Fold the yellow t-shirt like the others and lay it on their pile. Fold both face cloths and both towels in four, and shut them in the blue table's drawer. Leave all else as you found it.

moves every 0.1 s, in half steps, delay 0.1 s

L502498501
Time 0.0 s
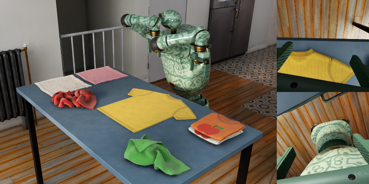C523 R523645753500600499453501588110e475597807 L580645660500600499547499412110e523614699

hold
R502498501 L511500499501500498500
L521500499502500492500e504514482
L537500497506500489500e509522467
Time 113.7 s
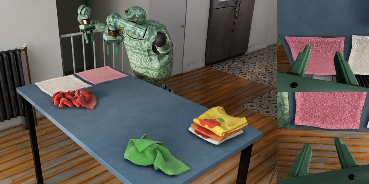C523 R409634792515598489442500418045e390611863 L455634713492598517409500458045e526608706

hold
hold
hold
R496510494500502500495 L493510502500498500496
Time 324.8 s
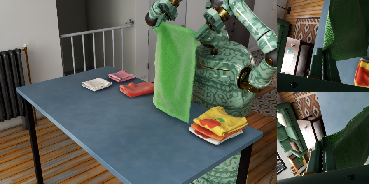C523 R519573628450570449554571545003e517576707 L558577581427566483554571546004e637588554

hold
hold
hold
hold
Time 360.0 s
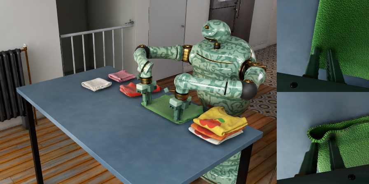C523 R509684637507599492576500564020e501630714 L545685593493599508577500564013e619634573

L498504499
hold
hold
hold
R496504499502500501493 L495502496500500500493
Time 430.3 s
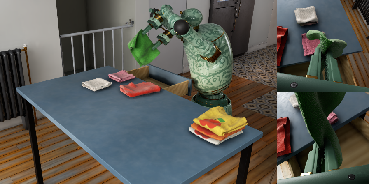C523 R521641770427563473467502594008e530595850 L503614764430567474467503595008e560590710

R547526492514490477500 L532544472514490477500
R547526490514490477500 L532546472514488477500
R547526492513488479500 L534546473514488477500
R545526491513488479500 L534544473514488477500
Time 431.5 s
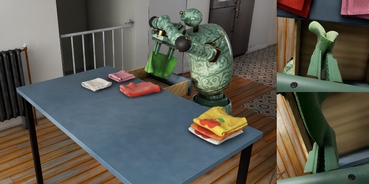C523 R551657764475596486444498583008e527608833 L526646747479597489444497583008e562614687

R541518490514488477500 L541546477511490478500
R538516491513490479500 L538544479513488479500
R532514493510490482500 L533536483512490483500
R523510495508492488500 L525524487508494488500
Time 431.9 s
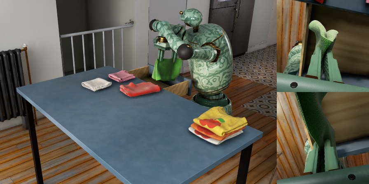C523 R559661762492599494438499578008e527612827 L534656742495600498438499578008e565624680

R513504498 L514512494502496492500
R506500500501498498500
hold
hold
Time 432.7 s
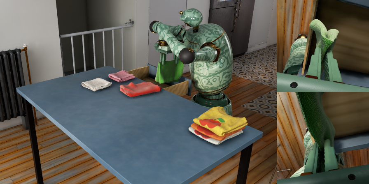C523 R562663762496600497436500577008e528613826 L536658741500600500436500577008e566625679

hold
hold
hold
hold
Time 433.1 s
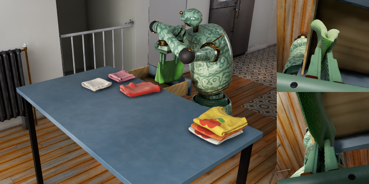C523 R561663762496600497436500577008e528613826 L536658741500600500436500577008e566625679

hold
hold
hold
hold
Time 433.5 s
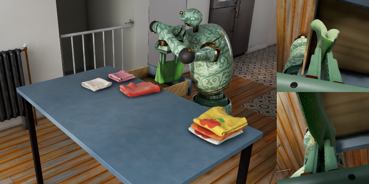C523 R561663762496600497436500577008e528613826 L536658741500600500436500577008e566625679

hold
R496508507 L496508507
R489518513 L490518511
R484530516 L486532517
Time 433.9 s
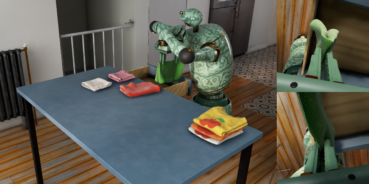C523 R561664762496600497436500577008e527614827 L536660741500600500436500577008e565626680

R484540516e485530514 L486542517
R491548510e484540510 L490548511
R498550506498500499500 L497552503498498499500
R502552501497500497500 L503554499
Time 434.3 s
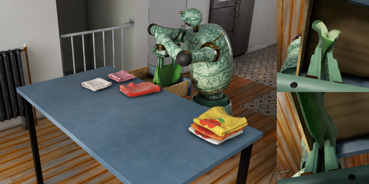C523 R558673765496600496436500577008e524621830 L533669744500600499436501576008e562632681

R505552497 L503552499497500497500e498536499
R505554497497498497500 L503552499497500497500
R504554499493498496500 L503552499495500496500
R499550502488500492500 L499550504490500493500
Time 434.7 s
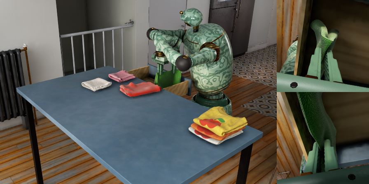C523 R558685764499600494436504577008e522630830 L533681744502600497436504576008e562639681

R495546509483500486500 L493546510483498486500
R488538517482500484500 L486538518480498483500
R484528524480500483500 L479528527480500485500
R479518531482500484500 L475518532482500486500
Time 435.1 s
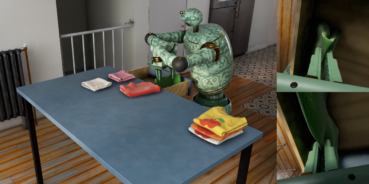C523 R556694767508598483437518576008e518642843 L531691746513598485436519575008e553640691

R474514534482500486500 L472514535483500486500
R472514533483500486500e500546584 L471514537485500487500
R472516533485500487500e506546580 L471516537485500489500
R475520532487500487500 L472520535487500489500
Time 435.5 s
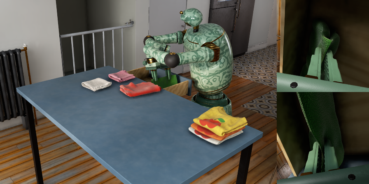C523 R551698774518594470440534572008e518651861 L525694754523594474439535571008e544638706

R477524532487500489500 L474526534489500490500
R478528531487500489500 L476530530489500490500
R476530530487500489500 L476530530488502492500
R476530530489500490500 L475530532488502492500
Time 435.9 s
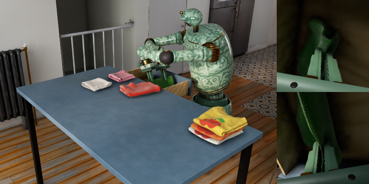C523 R546703780524590463443544569008e520657872 L520699760530589467442545568008e540639717

R478530529490500491500 L475532532490500493500
R478532529492500493500 L478534531492500493500
R479534527492500493500 L479534527491500495500
R483528522494500494500 L483528522493500496500
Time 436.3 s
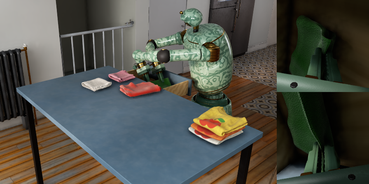C523 R540711787530584456446554565008e526664884 L513708767536584459446554564008e538643738

R486520517495500496500 L488520517495500496500
L493510508
R499502502 L499502502
hold
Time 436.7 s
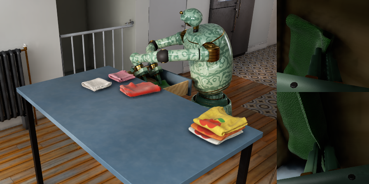C523 R537714790533582453447557563008e528665887 L511711770537582457447557562008e538645744

hold
hold
R502498501498500499532 L500498500500502500532
hold
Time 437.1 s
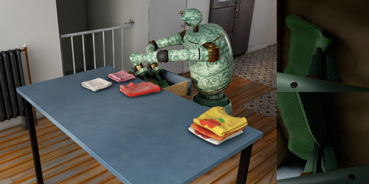C523 R537714790533582453447557563014e528665887 L511711770537582457447557563011e538645744

hold
hold
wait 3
R493494510502500501500 L492494512
R483484522503500503500 L482484524503500503500
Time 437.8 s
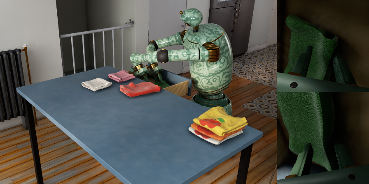C523 R537714790533582453447557562040e528665887 L511711770537582456447557563040e538645744

R476466528508500507500 L479466527508500507500
R477448526513500511500 L483450522511500510500
R484436518518500514500 L489438513516500516500
R490430511522500517500 L496432507521500519500
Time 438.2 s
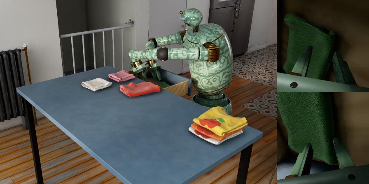C523 R532706795528587459444549567040e526655889 L506703776532587462444550566040e538639744

R496428505521500519500 L499430502524498518500
R499428502521500519500 L501432498524498518500e502480429
R506428496524500518500 L504434493522500517500
R511428487524500518500 L507432483522500517500
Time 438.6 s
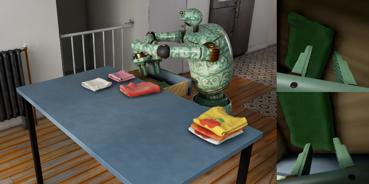C523 R532691797515595473439530573040e521640882 L506689776519596477438529573040e538633728

R514426482522500517500 L512430476520500517500
R516426482518500514500 L514432475518500514500
R517428480517500514500 L514434475517500514500
R517430480515498513500 L514436475515500513500
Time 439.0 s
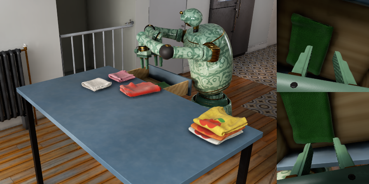C523 R535675793503599488437511576040e519623869 L508674771507599492436511576040e542629713

R514442483511498510500 L513446479511500510500
R510458489508500507500 L509462484509500505500
R506478494505500504500 L504480493
L503494499502500501500
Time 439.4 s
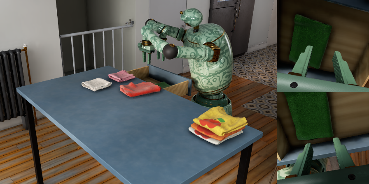C523 R537664790496600496436500577040e521614861 L510664767500600500435500576040e545626706

L502498501
hold
B500501500
B497506500
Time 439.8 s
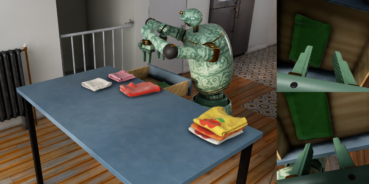C523 R537664790496600497436500576040e521614861 L510664767500600500435500576040e545626706

B492516499
B486527498
B482536497
R503498499 B479542497
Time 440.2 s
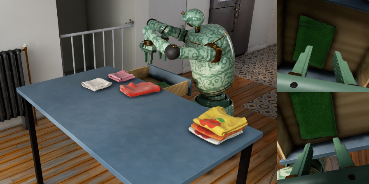C523 R543664783496600497436500577040e528614852 L516664760500600500436500577040e552626697

B477545497
B477545497
B480542497
B483535497
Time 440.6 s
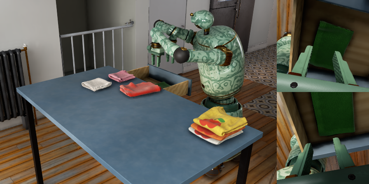C523 R554664768496600497436500577040e538614840 L527664746500600500436500577040e561626685

B487525498
B492514499
B498508500
B504514499
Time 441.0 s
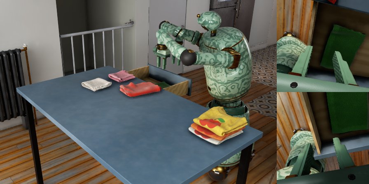C523 R562664758496600497437500578040e546614830 L534664736500600501437499578040e568626675

B508527496
L500500494500500500500 B511541494
B513551494
B514554493
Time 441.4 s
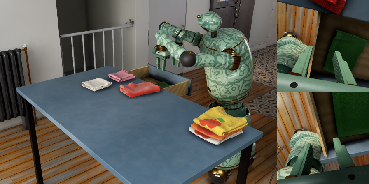C523 R560664746496600497438500578040e545614815 L532664724500600500438500578040e565626659

B513551493
B512544494
B509533496
B504518498
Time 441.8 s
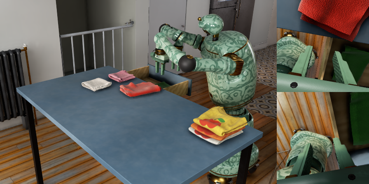C523 R557664726496600497439500579040e544614798 L529664705500600500439500579040e561626642

hold
B502500500
B504501499
B506503499
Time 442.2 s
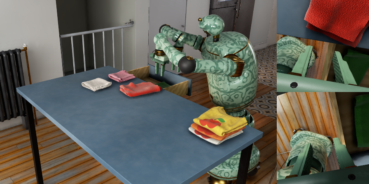C523 R557664724496600497439500580040e544614796 L529664703500600500440500580040e560626640

B507504499
B509504499
B510505499
B512506499
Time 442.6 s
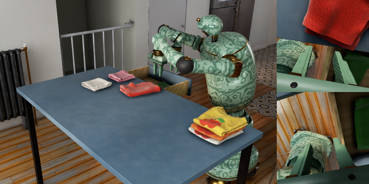C523 R553664722496600497440500580040e540614794 L525664701500600500440500580040e556626638

B514507498
B515508498
B515509498
B516509498
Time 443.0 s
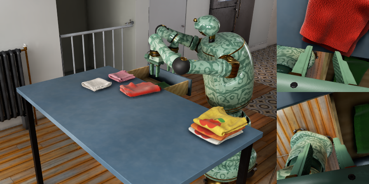C523 R547664719496600497440500580040e535614791 L519664698500600500440500580040e550626635

B518509498
B519509498
B519510498
B519510498
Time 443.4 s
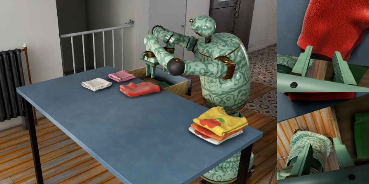C523 R541664715496600497441500580040e529614788 L513664695500600500441500580040e544626632

B519510498
B519510498
B518510498
B518509498
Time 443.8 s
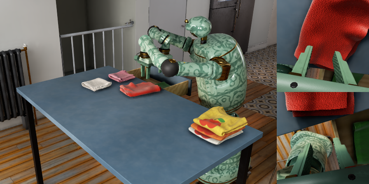C523 R532664710496600497441500581040e520614782 L504664690500600500441500581040e534626626

B518509498
B517509498
B516508498
B515507498
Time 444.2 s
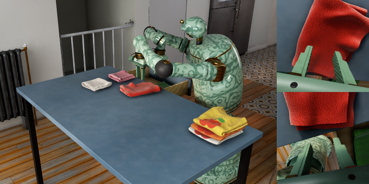C523 R525664706496600497442500581040e514614778 L497664686500600500442500581040e526626622

B514507498
B512507498
B510506499
B509505499
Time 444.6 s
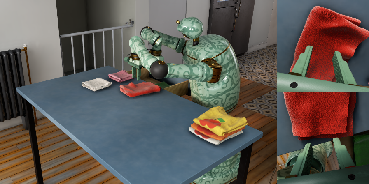C523 R520664704496600497442500581040e510614776 L492664683500600500442500581040e521626620

B508504499
B506503499
B504502500
hold
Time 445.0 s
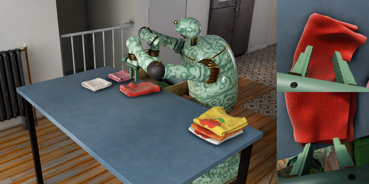C523 R517664702496600497442500582040e507614774 L488664681500600500442500582040e518626618

hold
hold
R498498508500508500510
R493498517500516500500
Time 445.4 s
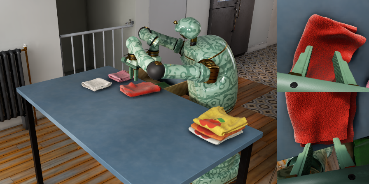C523 R517664702496600497443500582040e507614775 L488664681500600500442500582040e518626618

R487496527500526500500
R481494534500534500500
R477494539501538498500
R476496541501538498500
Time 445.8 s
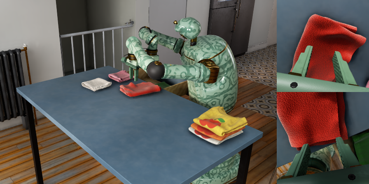C523 R513663708496600498461500592050e508614782 L488664681500600500442500582040e518626618

R474498542500536500500
R473498544500536500500
R475498538501536498500
R479498531501536498500
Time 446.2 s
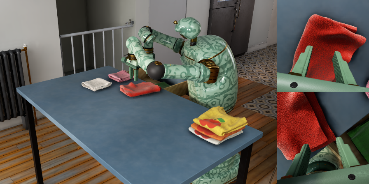C523 R508663716496600499484501599050e510615789 L488664681500600500442500582040e518626618

R481498525502538501500
R484498522502538501500
R483498522500536500500
R480500523500536500500
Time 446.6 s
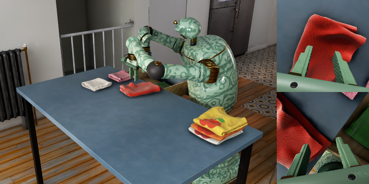C523 R503663722497600500516500599050e512616794 L488664681500600500442500582040e518626618

R478500522500536500500
R478498522500536500500
R478498522498538499500
R476498524498538499500
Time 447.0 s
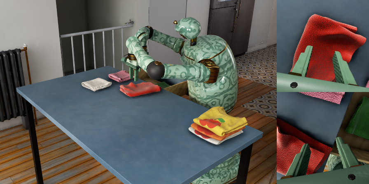C523 R498663727498600500542501591050e513618798 L488664681500600500442500582040e518626618

R476498524500536500500
R476500522500536500500
R476500522500536500500
R474500521501536498500
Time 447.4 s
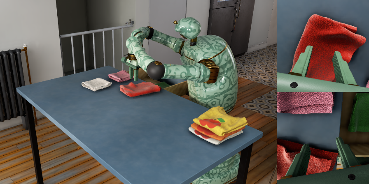C523 R493663732499600500565501576050e514619801 L488664681500600500442500582040e518626618

R474498521500538500500
R474498521500538500500
R477498520500536500500e500514506
R477500518500536500500e500512506
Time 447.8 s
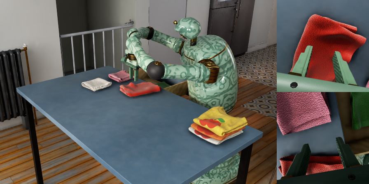C523 R487663737500600500584500554050e515620803 L488664681500600500442500582040e518626618

R477500518500536500500
R477498518497536501500
R480500517497536501500
R480502517497538501500
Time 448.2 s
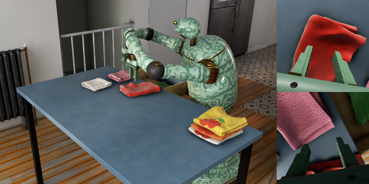C523 R482663741500600499595501530050e515622804 L488664681500600500442500582040e518626618

R479502514499538502500
R477502514499536502500
R479502514497536501500
R478504516497536501500
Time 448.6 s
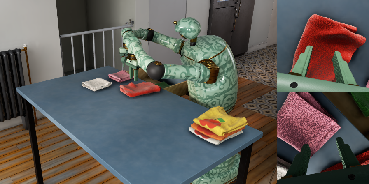C523 R477664744499600498600501502050e515624805 L488664681500600500442500582040e518626618

R478506516497536501500
R477506514499536502500
R477504514500536500500
R477506512498536499500
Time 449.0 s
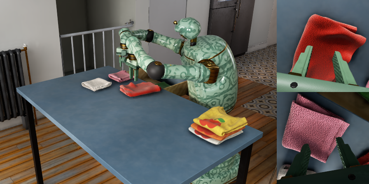C523 R472665747498600497597501475050e515625806 L488664681500600500442500582040e518626618

R477506514497538501500
R477506514499538502500
R477506514499536502500
R477508512497536501500
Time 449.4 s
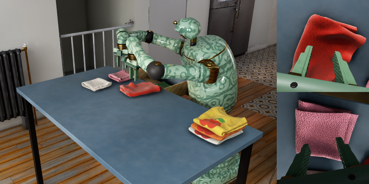C523 R466667750497600496586501449050e515627805 L488664681500600500442500582040e518626618

R477508512497536501500
R479508512497536501500
R482506509499528502500
R487504506499520502500
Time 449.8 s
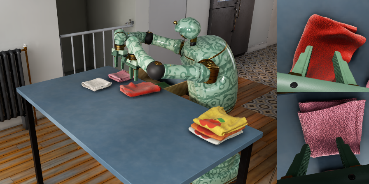C523 R461669752495600495569500428050e514629805 L488664681500600500442500582040e518626618

R495500503499510502500
R499498502500504500500
hold
hold
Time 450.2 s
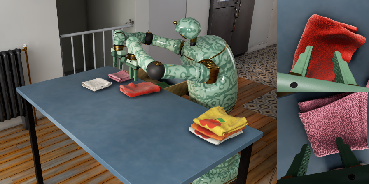C523 R460669753495600495564500423050e514630805 L488664681500600500442500582040e518626618

hold
hold
R501498498
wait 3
R502506501
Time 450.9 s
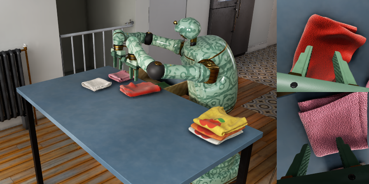C523 R460669753495600495564500423050e514630804 L488664681500600500442500582040e518626618

R502518501
R502530501
R503538499
R503542499
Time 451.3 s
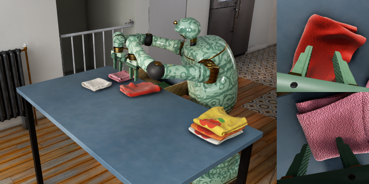C523 R460675753495600495564500423050e514633805 L488664681500600500442500582040e518626618

R502542501
R500534500e501528503
R502524501
hold
